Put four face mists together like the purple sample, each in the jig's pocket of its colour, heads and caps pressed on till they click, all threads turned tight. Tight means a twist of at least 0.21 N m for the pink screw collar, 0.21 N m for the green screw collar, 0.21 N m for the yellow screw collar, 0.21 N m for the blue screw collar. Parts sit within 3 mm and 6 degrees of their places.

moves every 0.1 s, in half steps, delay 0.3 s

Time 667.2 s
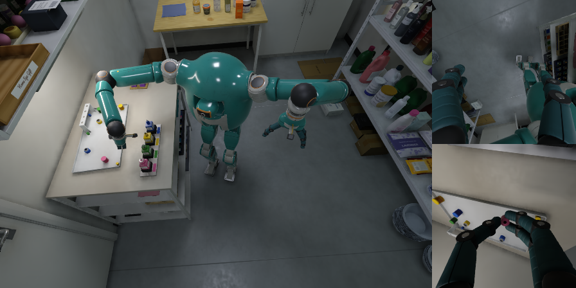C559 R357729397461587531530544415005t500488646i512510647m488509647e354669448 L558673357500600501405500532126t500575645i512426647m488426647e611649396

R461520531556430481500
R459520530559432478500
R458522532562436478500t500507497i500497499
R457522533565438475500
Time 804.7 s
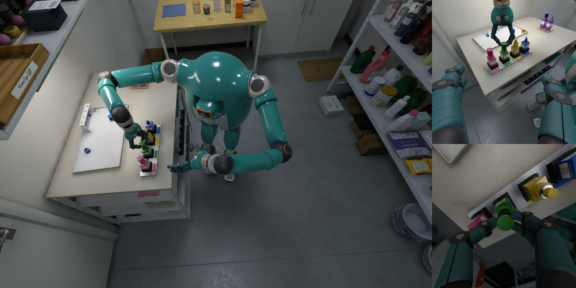C559 R389723388500600500545500589020t500482645i512518646m488519646e352673453 L453697353423547543552508585126t500575645i512426647m488426647e560698356

R500504500t500525488i500478491m500478491
R500508500t500526488
R500510500t500526487m500478491
R500514500
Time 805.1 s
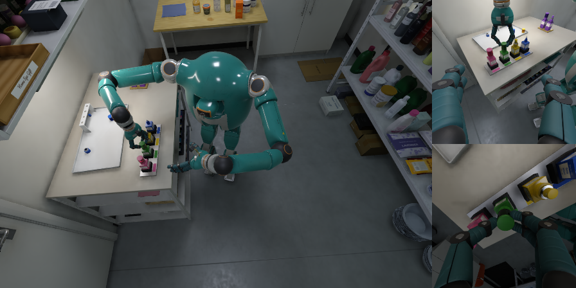C559 R389723388500600500545500589020t500482645i512518646m488519646e352673453 L453697353423547543552508585126t500575645i512426647m488426647e560698356

R500516500
R500520500
R499524502
R499524502t500527486m500479492
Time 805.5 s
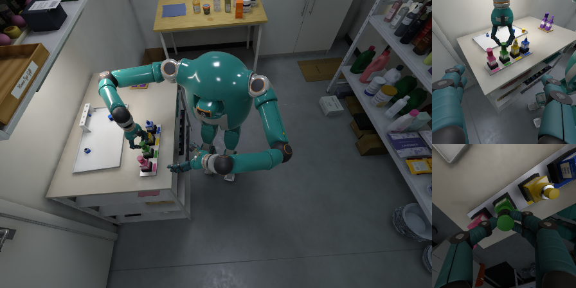C559 R389723388500600499545501589019t500482644i512518646m488519645e352674453 L453697353423547543552508585126t500575645i512426647m488426647e560698356

R499524502
hold
hold
R499510502t500514495i500489497m500489497
